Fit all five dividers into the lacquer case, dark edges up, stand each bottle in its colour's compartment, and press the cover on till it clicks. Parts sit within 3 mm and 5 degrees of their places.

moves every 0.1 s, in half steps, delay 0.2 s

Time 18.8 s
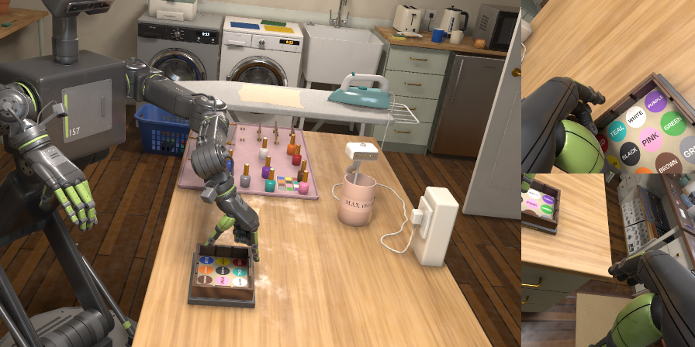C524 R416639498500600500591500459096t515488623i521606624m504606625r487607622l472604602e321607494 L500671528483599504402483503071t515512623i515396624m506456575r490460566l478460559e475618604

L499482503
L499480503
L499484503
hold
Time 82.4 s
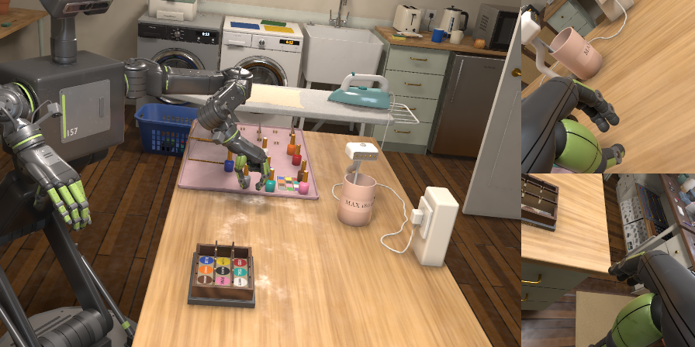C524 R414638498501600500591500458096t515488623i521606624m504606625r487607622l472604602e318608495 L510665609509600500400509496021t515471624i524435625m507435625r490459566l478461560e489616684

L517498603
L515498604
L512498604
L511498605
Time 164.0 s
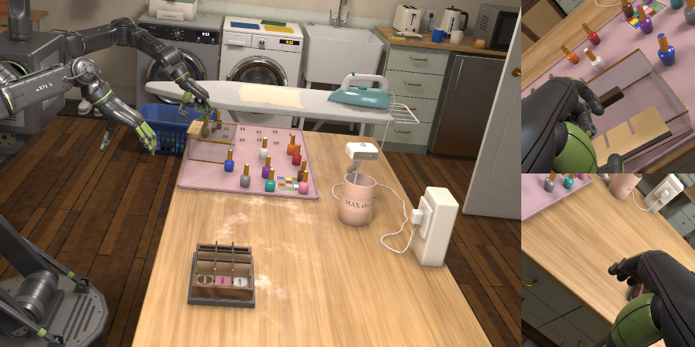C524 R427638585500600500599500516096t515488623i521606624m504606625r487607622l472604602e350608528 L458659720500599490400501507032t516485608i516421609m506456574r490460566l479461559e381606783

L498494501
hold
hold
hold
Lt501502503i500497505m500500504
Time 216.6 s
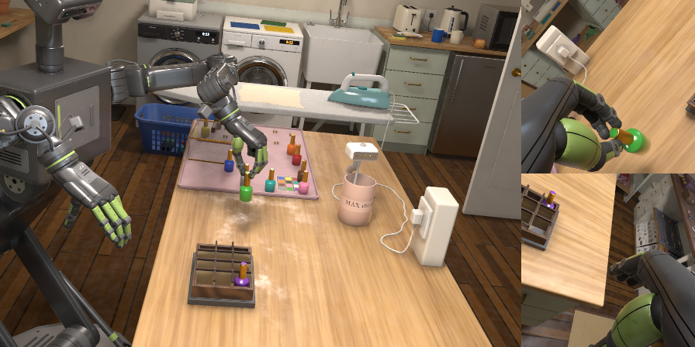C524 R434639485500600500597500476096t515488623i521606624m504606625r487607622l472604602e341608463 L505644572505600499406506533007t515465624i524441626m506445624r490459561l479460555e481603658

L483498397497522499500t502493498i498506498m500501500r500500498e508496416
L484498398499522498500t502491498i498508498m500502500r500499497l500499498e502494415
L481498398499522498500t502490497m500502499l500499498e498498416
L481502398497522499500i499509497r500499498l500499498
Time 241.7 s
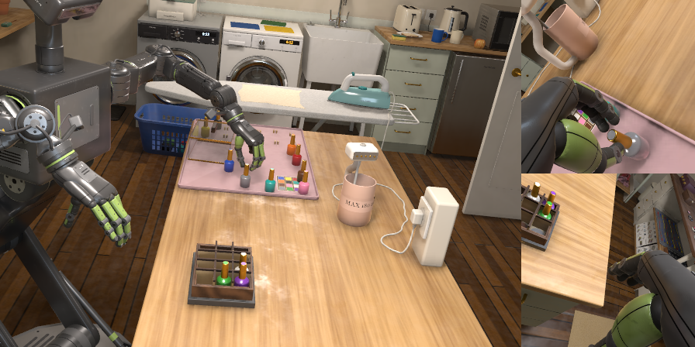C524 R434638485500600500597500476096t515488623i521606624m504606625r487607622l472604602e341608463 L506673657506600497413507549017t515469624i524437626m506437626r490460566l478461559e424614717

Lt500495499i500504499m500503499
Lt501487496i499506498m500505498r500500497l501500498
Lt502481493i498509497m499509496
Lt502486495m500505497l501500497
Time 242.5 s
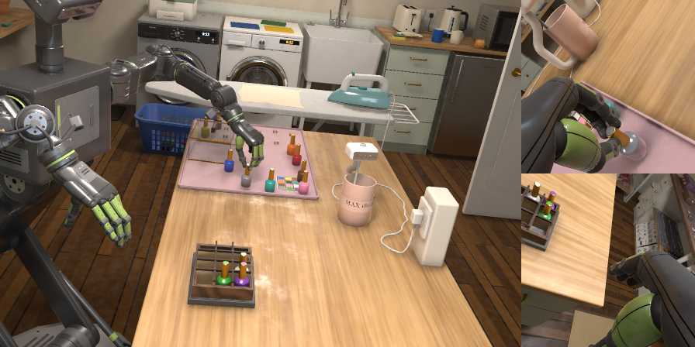C524 R434638485500600500597500476096t515488623i521606624m504606625r487607622l472604602e341608463 L506673657506600496413507548006t514464623i523441625m506445624r490460561l479460556e424614717

L499468498
L499478498t503489497r500499497l500499498
hold
L500496500
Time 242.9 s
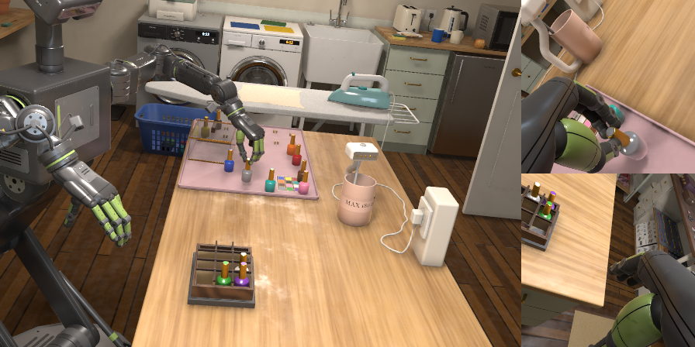C524 R434638485500600500597500476096t515488623i521606624m504606625r487607622l472604602e341608463 L506667657506600497413507548006t514464623i523441625m506445624r490460559l479460554e423614717

Lm500502499r499499499l500499498
L500496500t502491497
L499486498m500501499
L498470494i499508497r500499499
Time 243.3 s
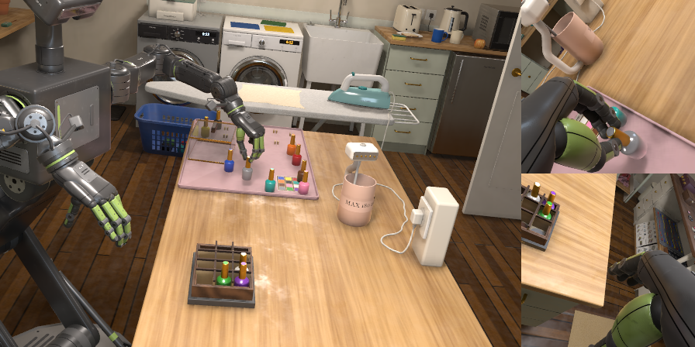C524 R434638485500600500597500476096t515488623i521606624m504606625r487607622l472604602e341608463 L506667657506600497413507548006t515464624i523441625m506445624r490458557l478459551e423614717

L497450481500502500500t502491497
L494436461
L491438434500504500500
L487450413501504502500t503490497r500499500
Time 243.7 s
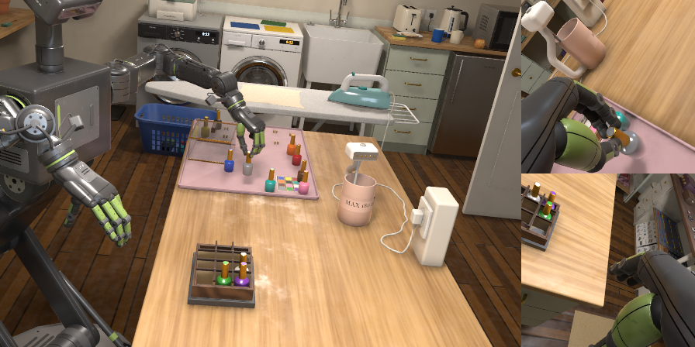C524 R434638485500600500597500476096t515488623i521606624m504606625r487607622l472604602e341608463 L505657652506600496413507549006t514464624i524441625m506445624r490458556l478459551e425614717

L486464402501506502500
L487476399500506500500t503488496i498509497m500502499
L486486397500506500500t503489496
Re498500501 L483494397500506500500e582490450
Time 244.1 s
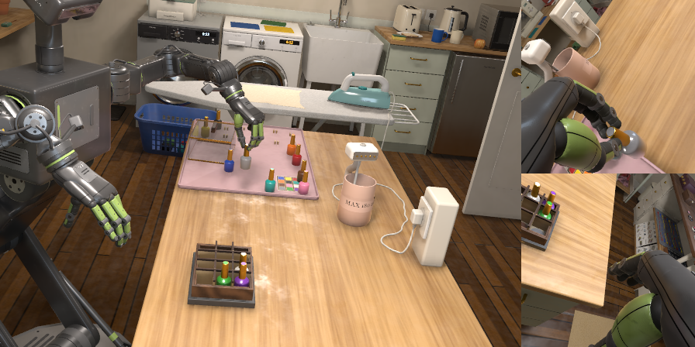C524 R434638485500600500597500476096t515488623i521606624m504606625r487607622l472604602e341608463 L503649634506600496415507552006t515464624i524441625m506445624r490457556l478459551e440613711

L483498397500506500500e582486440
L485496396500506500500e580488436
L484498394e580488422
L485498396500504500500
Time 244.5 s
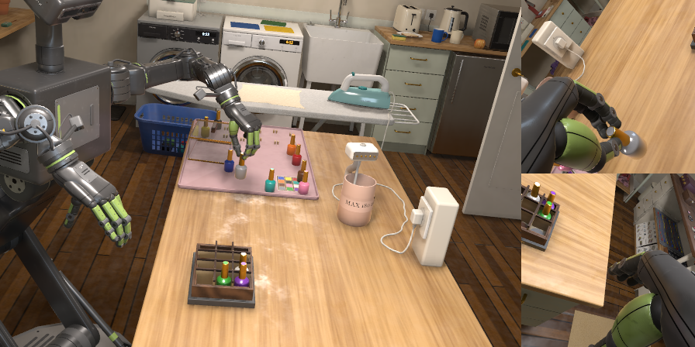C524 R434638485500600500597500476096t515488623i521606624m504606625r487607622l472604602e341608463 L500648608505600496418506556006t515463623i524441625m506445624r490457556l478459551e459611698

L484498398499506498500
L484498398499506498500
L483496397500506500500
L483496397498506501500e543490401
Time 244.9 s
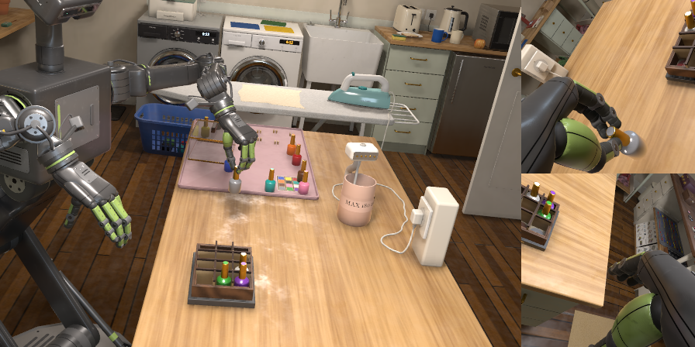C524 R434638485500600500597500476096t515488623i521606624m504606625r487607622l472604602e341608463 L497648585505600496420506559006t515463623i524441625m506445624r490457556l478459551e474610678

L484498398497506499500e533490400
L484496398499506498500t503488496i498511496m500503499e526492397
L482498399500506500500t503486495i498512496e519496397
L482498399500506500500t503484494i497513495m499504498e511496400
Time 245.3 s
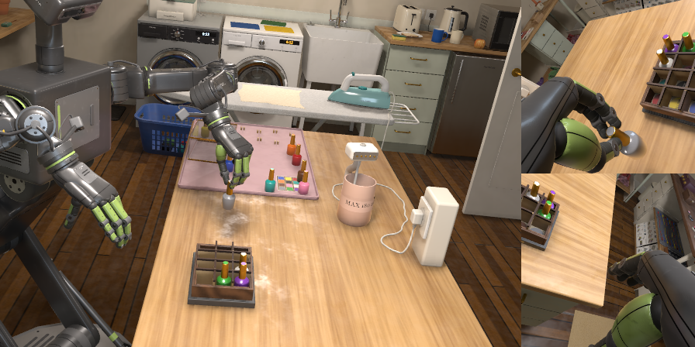C524 R434638485500600500597500476096t515488623i521606624m504606625r487607622l472604602e341608463 L494648564505600496422506563006t515463623i524441625m506445624r490457556l478459551e482608655

L484496398499506498500e503494398
L485496400499504498500i497513495m500505498e496496398
L485498400497504499500t504484494m500504499e489498398
L485498400497506499500
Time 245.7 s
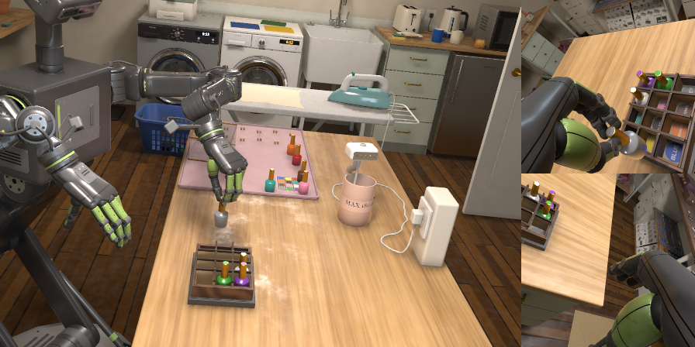C524 R434639484500600500597500476096t515488623i521606624m504606625r487607622l472604602e341608463 L491648541504600496425506566005t514463623i523441625m505445623r490457556l478459551e483606632

L486498409499506498500
L487498420500504500500
L490500444t504486495m500503499
L495502467497502499500
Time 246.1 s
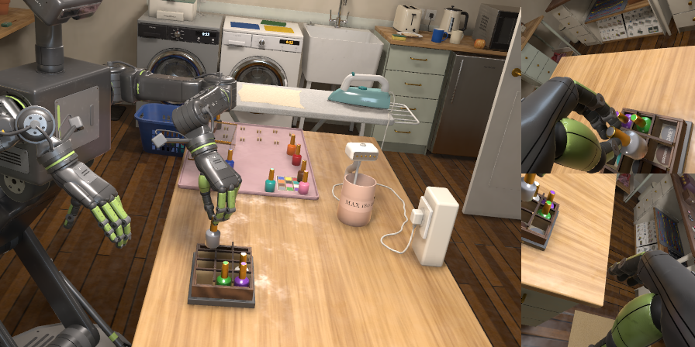C524 R434639484500600500597500476096t515488623i521606624m504606625r487607622l472604602e341608463 L488648519504600496428506569005t515463623i524442625m506446624r490457556l478459551e479607612

L500500488t503489497i498511496m500501500
Lt503492498i498510497m500499500
Li498509497
Lt503492498
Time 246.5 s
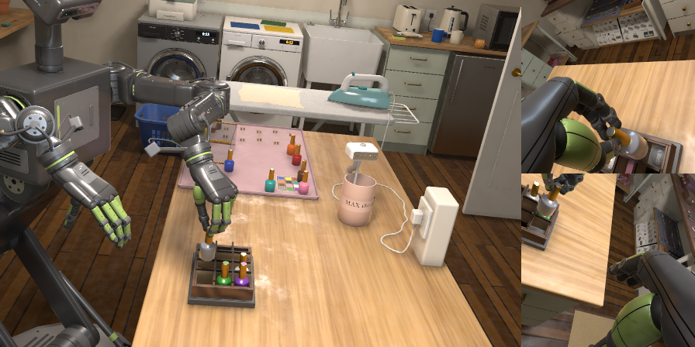C524 R434638485500600500597500476096t515488623i521606624m504606625r487607622l472604602e341608462 L487649512504600496428506569005t515464624i524442625m506445624r490457556l478459551e477607608

Lt503493498i498508497
Lm500499500
L498496504
L497496507
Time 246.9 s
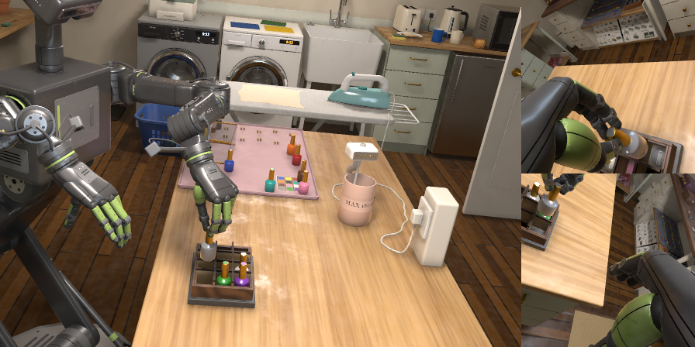C524 R434638484500600500597500476096t515488623i521606624m504606625r487607622l472604602e341608463 L487649512504600496428506569006t515465624i524442625m506445624r490457556l478459551e477607608

Lt503492497m500502499
Lt503491497m500503499
Lt503490497i498509497
Lt503487496i498510496m500503499
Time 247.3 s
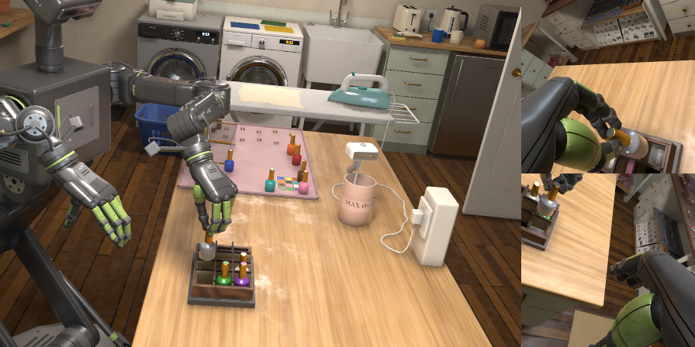C524 R434638485500600500597500476096t515488623i521606624m504606625r487607622l472604602e341608463 L487649513504600495428506569006t515465624i524442625m506445624r490457556l478459551e477607609

L499502503t503486496
L498514504497500499500
L499530506t503487496
L500546507494500499500t503491497i498509497m500501500e505526508
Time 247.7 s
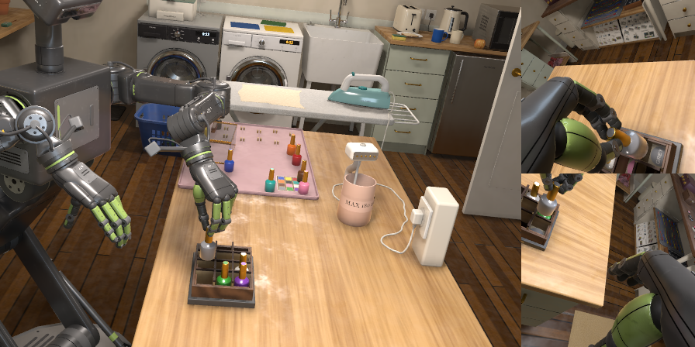C524 R434638484500600500597500476096t515488623i521606624m504606625r487607622l472604602e341608463 L487650512504600495428506569005t515464624i524442625m506446624r490457556l478459551e478608609

L502550506494500499500t503492498e505524511
L499542503i498508497
L499538503498500501500t503492498m500500499
L499540503t503493498i498507498
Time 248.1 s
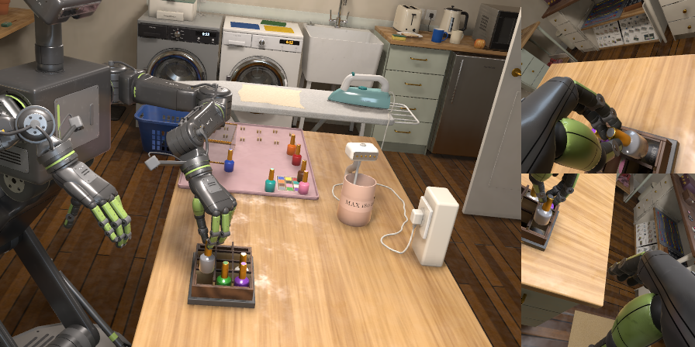C524 R434639485500600500597500476096t515488623i521606624m504606625r487607622l472604602e341608463 L487660513505600492428509569006t515465624i524442625m506446624r490457556l478459551e478614611

L499542503m500499500
L499534503t502493498i499507498
L499522503
hold
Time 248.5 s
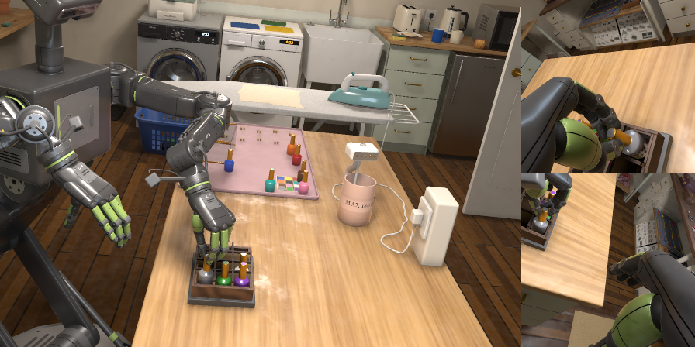C524 R434638484500600500597500476096t515488623i521606624m504606625r487607622l472604602e341608463 L487669513504600492428509569007t516465624i523442626m506445624r490457556l478459551e478619611

Lt502492498m500501500
Lt502491497i498508497m500502499
Lt502490497
L499502503t501495499i499505499m500501500
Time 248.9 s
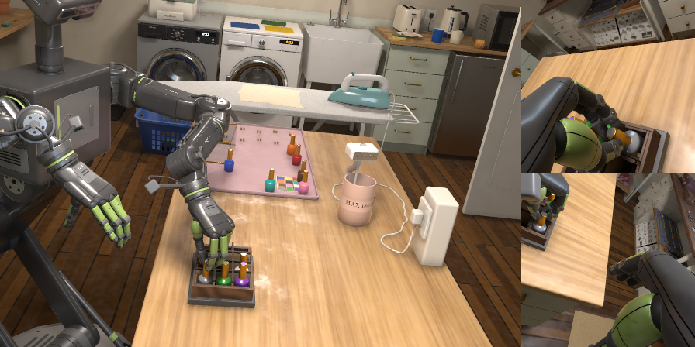C524 R434638485500600500597500476096t515488623i521606624m504606625r487607622l472604602e341608462 L487671513504600491428509569006t516465624i524442626m506446623r490457556l478459551e478620611

Lt500499500i500501500m500499500
Lt500502500i500498500m500497500
Lt500504500i500496500m500495500
Lt500506500i500494500m500493501r500501502l500501501
Li500495499m500494501r500502503l500501503
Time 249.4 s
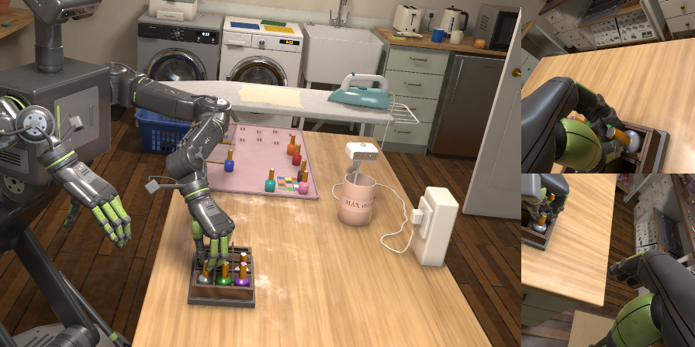C524 R434639485500600500597500476096t515488623i521606624m504606625r487607622l472604602e341608462 L487671513504600492428509569011t515467624i524440626m506443623r490457556l478459551e478620611

Lt500502500m500495501r500504505
Li500499500r500501506l501501505
L498490504r500500504
L499478503i500501500r500499503l500500503
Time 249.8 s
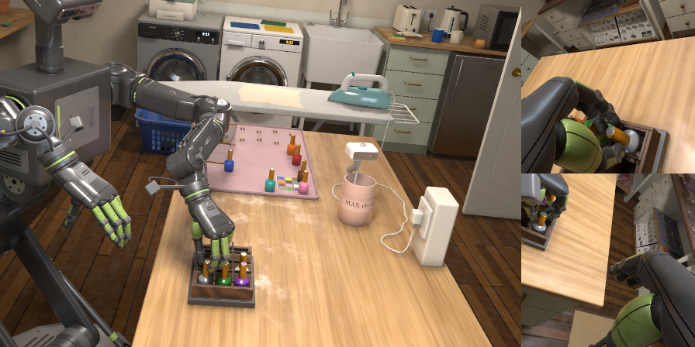C524 R434638485500600500597500476096t515488623i521606624m504606625r487607622l472604602e341608462 L487671513504600492428509569021t515471624i524435625m506436625r490460562l478460555e478620611

L504468509r500500502l500500502
L509462525r500500502l500500502
L519464547t500502500i500498500m500497500r500500502e516476542
L532474575e521482570
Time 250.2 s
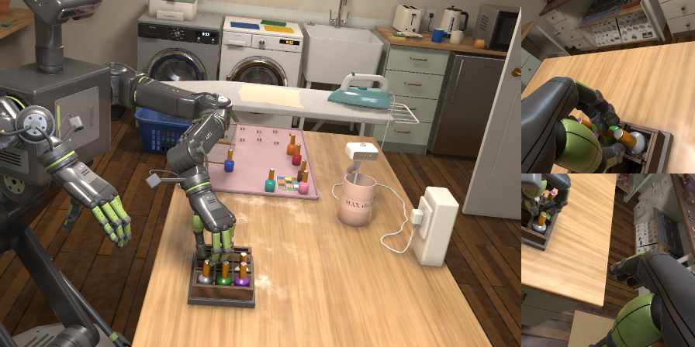C524 R434639484500600500597500476096t515488623i521606624m504606625r487607622l472604602e341608463 L489664516504600492428509569020t515471624i524436625m506436625r490459565l478460558e479617613

L541488593i500498500l500500501e522490588
L544494598502500499500t500501500
L544494598
L543496596
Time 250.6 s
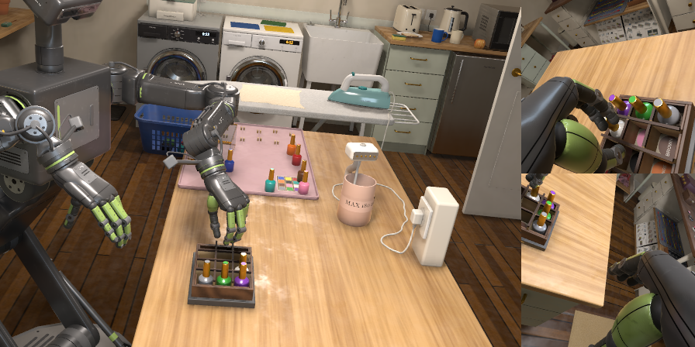C524 R434639485500600500597500476096t515488623i521606624m504606625r487607622l472604602e341608462 L497662534505600492428509569024t515473624i524434625m506433625r490459566l478460559e484614632

L543498596
L543498596e492494591
L543498596
L544498598
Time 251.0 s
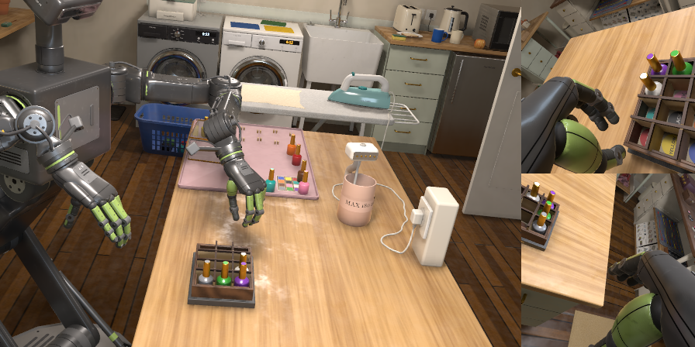C524 R434638485500600500597500476096t515488623i521606624m504606625r487607622l472604602e341608463 L508662557505600492428509569024t515473624i524434625m506433625r490459566l478460559e483615653

L543498596503500501500
L543498596
L543496596e470496572
L544498598e468494568
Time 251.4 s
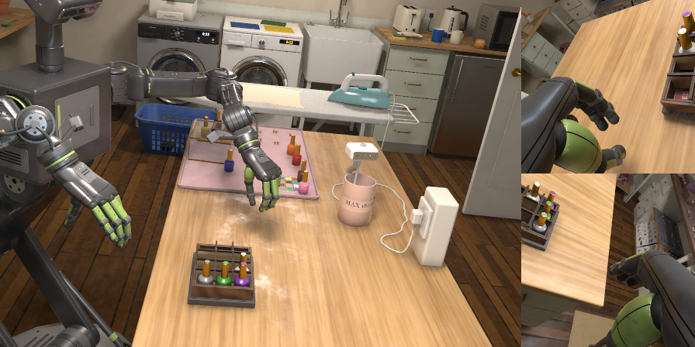C524 R434638485500600500597500476096t515488623i521606624m504606625r487607622l472604602e341608463 L517662578505600493428508569025t515473624i524434625m506433625r490459566l478460559e478615671

L544498598e468496561
L544498598
L543496596
L545498595
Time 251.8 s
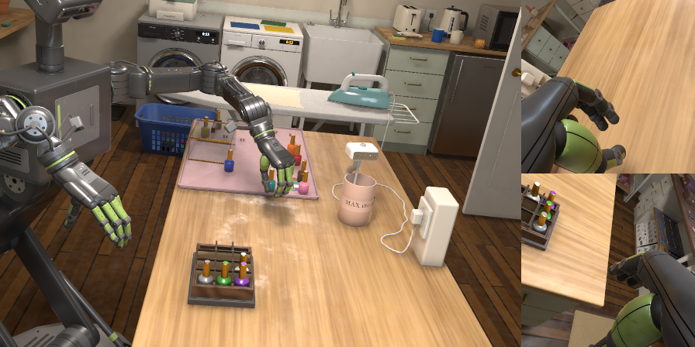C524 R434638485500600500597500476096t515488623i521606624m504606625r487607622l472604602e341608463 L527662600505600493428508569025t515473624i524434625m506433625r490459566l478460559e470614685

L545498595502500499500
L543498596
L543498596
L543498596
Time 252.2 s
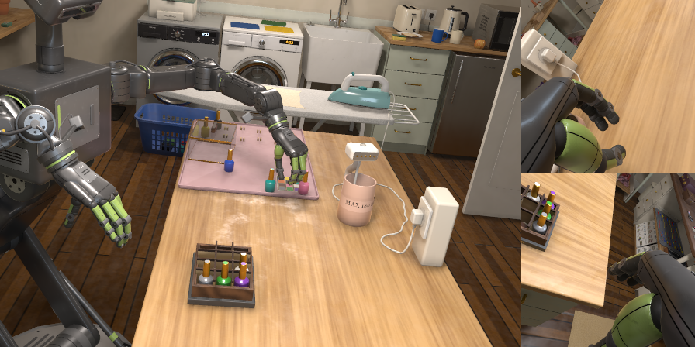C524 R434638485500600500597500476096t515488623i521606624m504606625r487607622l472604602e341608463 L536662618505600494428508569025t515473624i524434625m506433625r490459566l478460559e464615693

L543500596e488496515
L543502596502500499500
L543504592
L537510583
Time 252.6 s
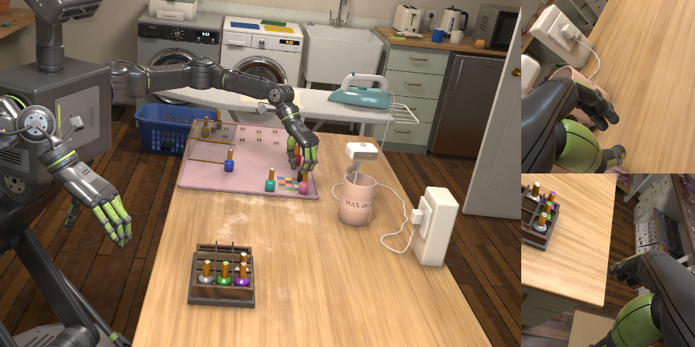C524 R434638485500600500597500476096t515488623i521606624m504606625r487607622l472604602e341608463 L547662642505600494428508569025t515473624i524434625m506433625r490459566l478460559e461615696

L528512565502500499500
L517514541
L508512519
hold
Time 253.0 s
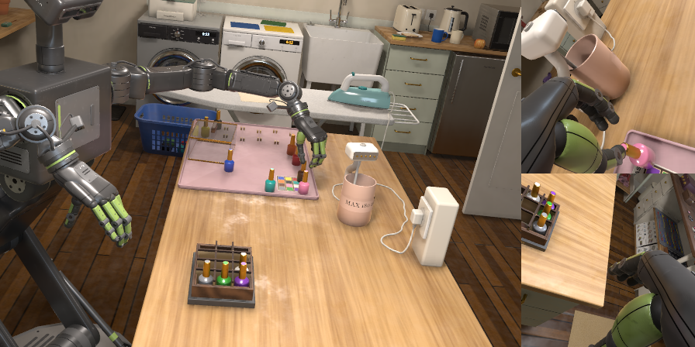C524 R434638485500600500597500476096t515488623i521606624m504606625r487607622l472604602e341608463 L552665654505600494428507569025t515473624i524434625m506433625r490459566l478460559e462617695

L498498501
hold
hold
hold
hold
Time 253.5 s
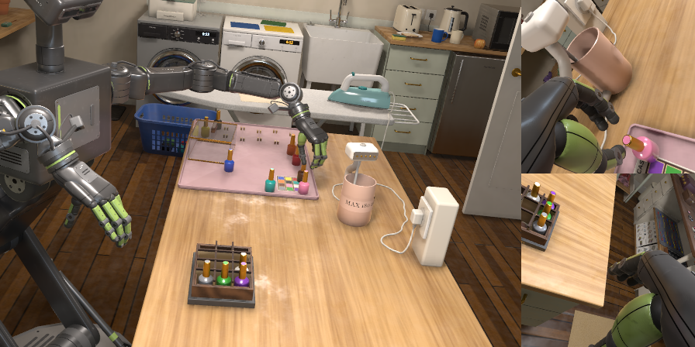C524 R434638485500600500597500476096t515488623i521606624m504606625r487607622l472604602e341608463 L553666655505600495428507569025t515473624i524434625m506433625r490459566l478460559e462618694

L496498498
L497496495
hold
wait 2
L496504500
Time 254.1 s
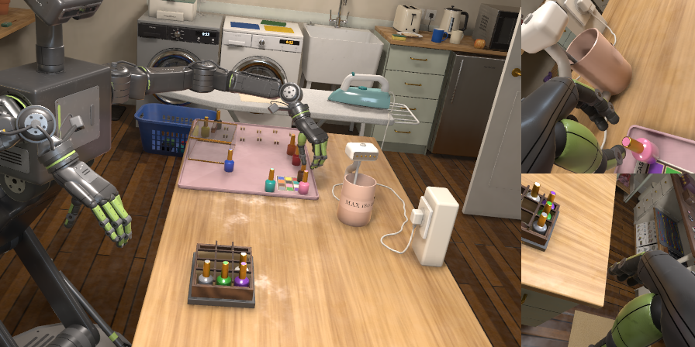C524 R434638485500600500597500476096t515488623i521606624m504606625r487607622l472604602e341608463 L553666654505600495428507569025t515473624i524434625m506433625r490459566l478460559e462618694

L494514502
L494522502
L496528500501500502500t500499500
L496524500t500494499i499502500m500502500
L497516499t500498500i500502500
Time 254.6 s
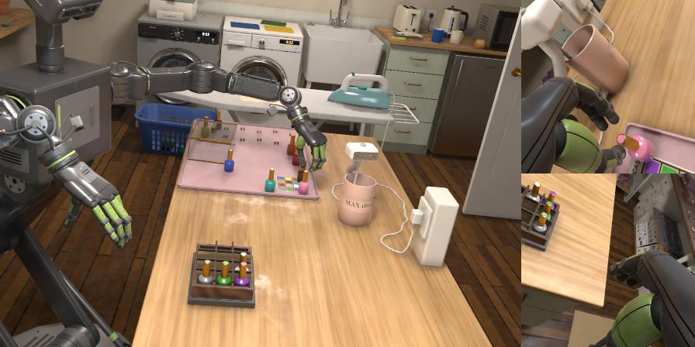C524 R434638485500600500597500476096t515488623i521606624m504606625r487607622l472604602e341608463 L552670655505600495428507569025t515473624i524434625m506433625r490459566l478460559e462619695

Lt500493498i499503499m500502499r500500499l501500499
L497500499t500501500i500499500m500499500r500501500l501501500
Lt500495499i500502500m500502500r500500499l501500499
Lt500500501i500502501m500503501r500500501l500500501
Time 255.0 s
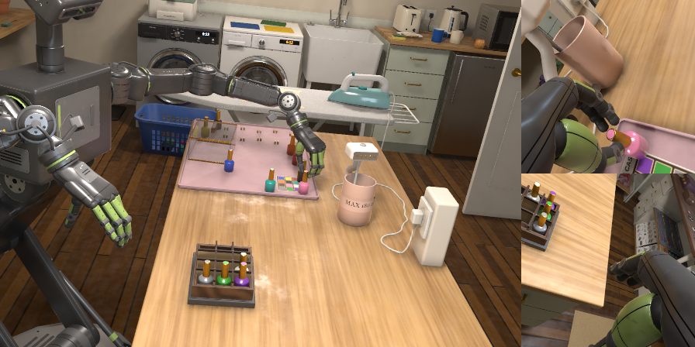C524 R434638485500600500597500476096t515488623i521606624m504606625r487607622l472604602e341608463 L552674655504600495428506570017t515467623i523436625m506435624r490459565l479461559e462620694

Lt500498501m500506501
Lt500499501i500504500
Lt500497500i500505500m500505500
Lt500497499i500503499m500502499
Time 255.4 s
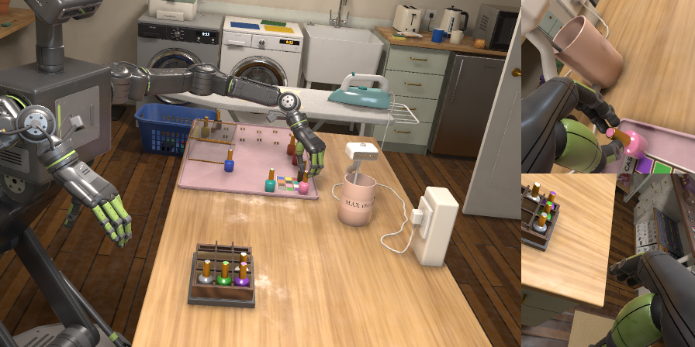C524 R434638485500600500597500476096t515488623i521606624m504606625r487607622l472604602e341608463 L552674655504600496428506570014t515467624i523438626m506439625r490459566l479461560e462620694

Lt501490497i499505499m500504498r500500498l500500498
Lt502483494i499508497m500506497r500500497
Lt502482493i499509496m500507496l501500497
L498496501t502483494i498511496m500507497r500500497l501499497
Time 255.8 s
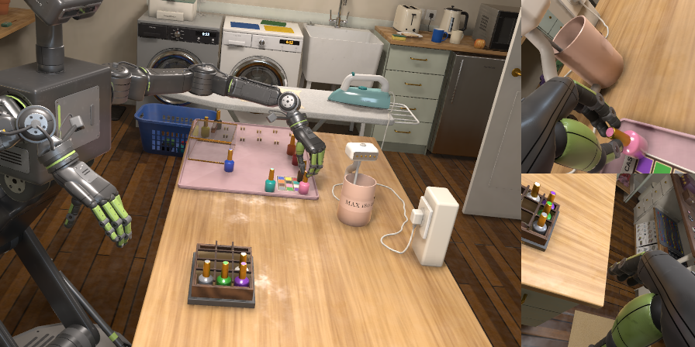C524 R434638485500600500597500476096t515488623i521606624m504606625r487607622l472604602e341608463 L552674655504600496428506570007t515463624i524440626m506443624r490459565l479461558e462620694

L498486501t502490497i498509497m500503499r500500497
L497476499l500500498
L497468499r500500497l500500498
L497466499l500500498
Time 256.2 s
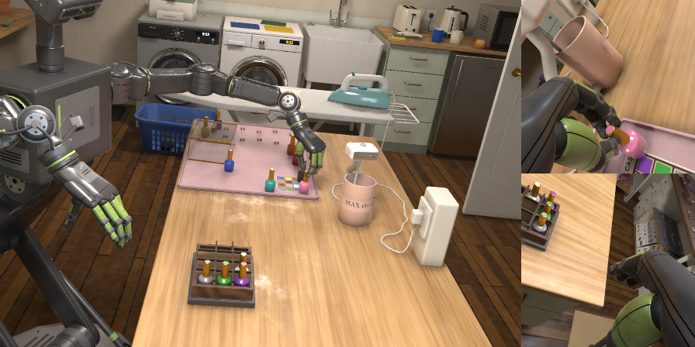C524 R434638485500600500597500476096t515488623i521606624m504606625r487607622l472604602e341608463 L552672655504600496428506570005t515463623i524440625m506445624r490459561l479460555e462619695

L497476499
L498490501r500499497l500499498
hold
hold
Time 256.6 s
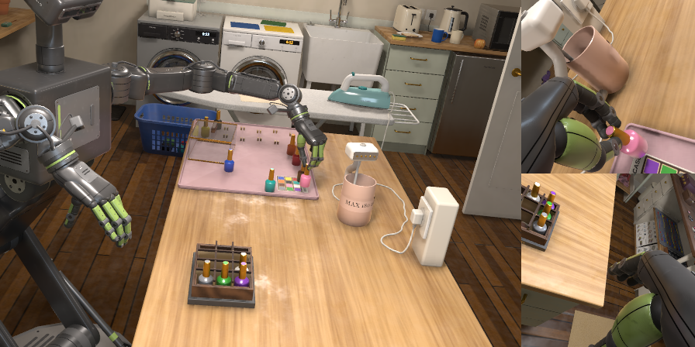C524 R434638485500600500597500476096t515488623i521606624m504606625r487607622l472604602e341608463 L552667655504600496428506570005t515463624i524440625m506445624r490459559l479460553e462618695

L497484499m500502499r499499498l500499498
L495468496
L489448483e496480505
L483434466e498476504
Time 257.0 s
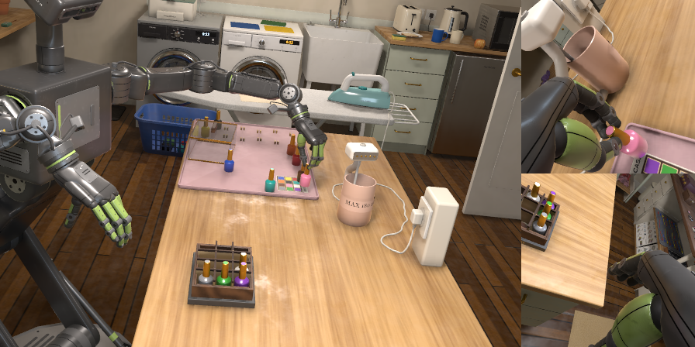C524 R434638485500600500597500476096t515488623i521606624m504606625r487607622l472604602e341608463 L552665655504600496428506570005t515463624i524440625m506445624r490458556l478458551e462617695

L474434441e500480500
L464448423e501480497
L460462412r500499500
L458476406t502487496i498510497m500503499
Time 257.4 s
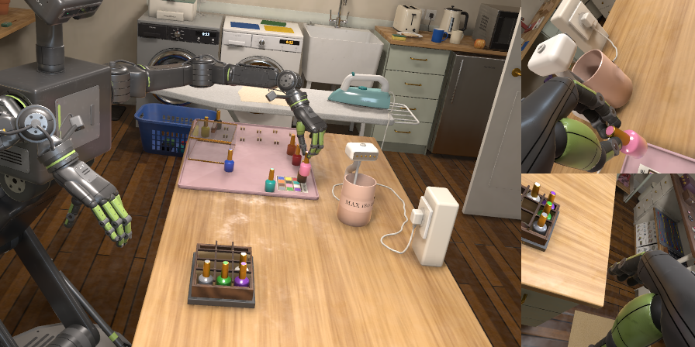C524 R434638485500600500597500476096t515488623i521606624m504606625r487607622l472604602e341608463 L548653645504600496428506569005t515463624i524440625m506445624r490458556l478458551e462612695

L457486404t502486495i498511496m500504498
L457492404t503485495i498512496
L457494404m500505498
L457496404t502486495m500504499
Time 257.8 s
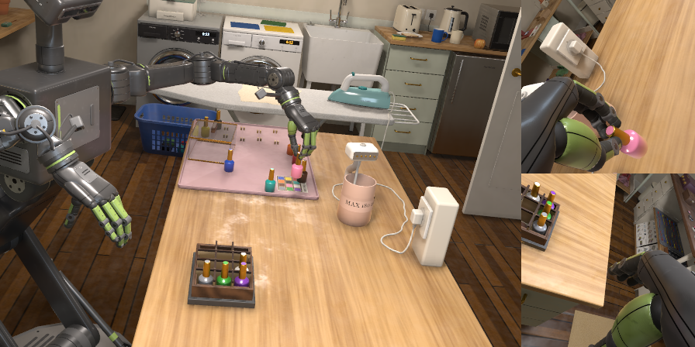C524 R434638485500600500597500476096t515488623i521606624m504606625r487607622l472604602e341608463 L539649624505600496428506569005t515462624i524440625m506445624r490457556l478458551e465611692

L458498406t502489496i498510496m500502499e527488464
L457498404t502492497i498509497m500501499
L458496406t502493498i498507498m500501500
L456498407i498508498
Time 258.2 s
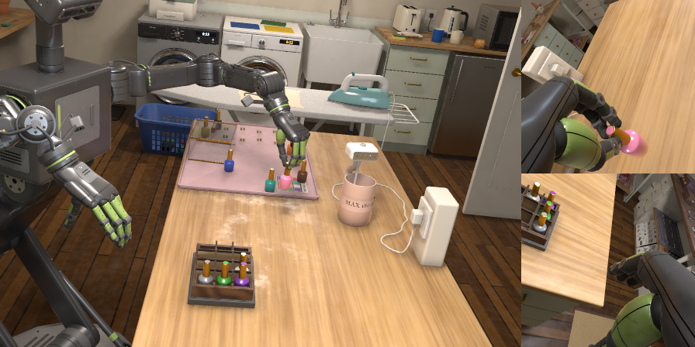C524 R434638485500600500597500476096t515488623i521606624m504606625r487607622l472604602e341608463 L529648600505600496428507569005t515463624i525441625m506445624r490457556l478458551e471609684

L455498405t502492498i498508497m500501500
L458498406e530490433
L458498406t502492498e527484428
L458498406t502493498i498507498m500499500
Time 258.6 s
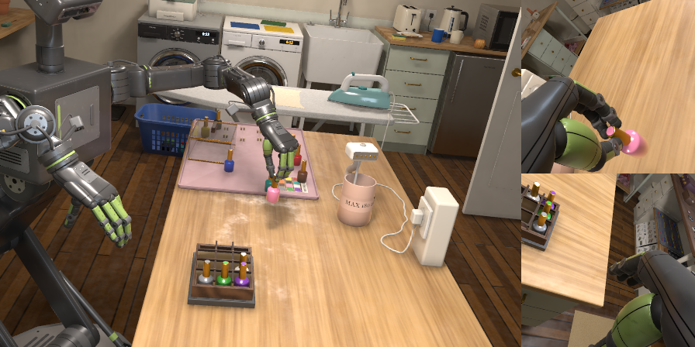C524 R434638485500600500597500476096t515488623i521606624m504606625r487607622l472604602e341608463 L521648581505600496428506569006t515464624i524441625m506445624r490457556l478458551e478608670

L458498406
L458498406l500500501
L457498408
L459498407t501494498i499507498r500500501e506488410
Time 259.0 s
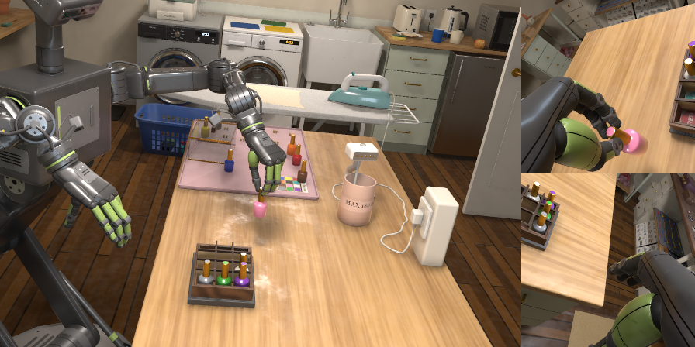C524 R434638485500600500597500476096t515488623i521606624m504606625r487607622l472604602e341609463 L511648556505600496428506569006t516464624i524440626m506444624r490457556l478458551e483606652

L459498407
L458498410
L460500416
L467498426
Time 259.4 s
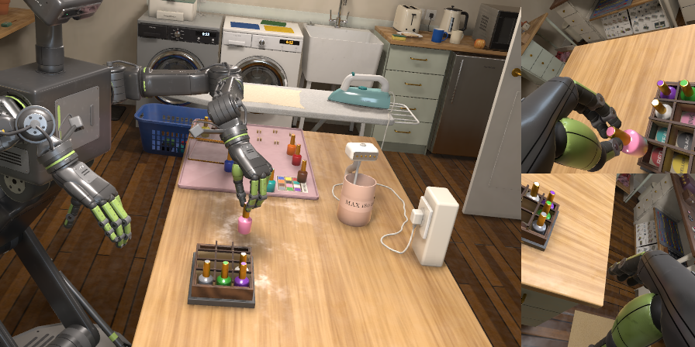C524 R434639484500600500597500476096t515488623i521606624m504606625r487607622l472604602e341608463 L503649535505600496428506569007t515464624i524441626m506444624r490457557l478458551e483604632

L476500449
L486502471e491494463
L493500490e495496482
Le498498494
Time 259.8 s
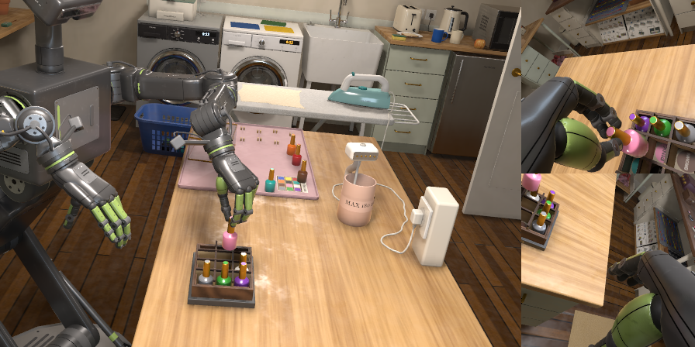C524 R434639484500600500597500476096t515488623i521606624m504606625r487607622l472604602e341608463 L497649523505600496428506569007t515464624i524441626m506444624r490457557l478458551e481604619

hold
hold
hold
Lt503493498
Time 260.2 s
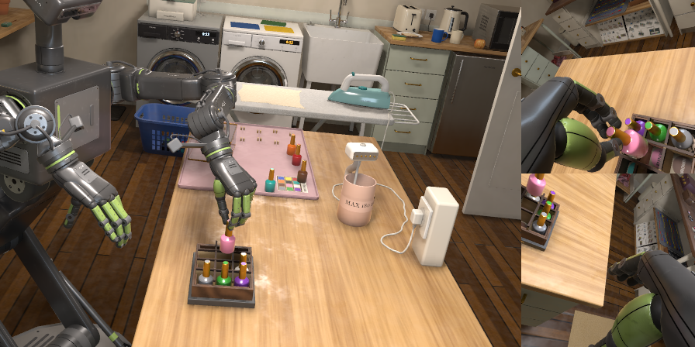C524 R434638485500600500597500476096t515488623i521606624m504606625r487607622l472604602e341608463 L497649522505600495428507569007t515464624i524441626m506444624r490457557l478458551e480604619

hold
L499496506
hold
hold
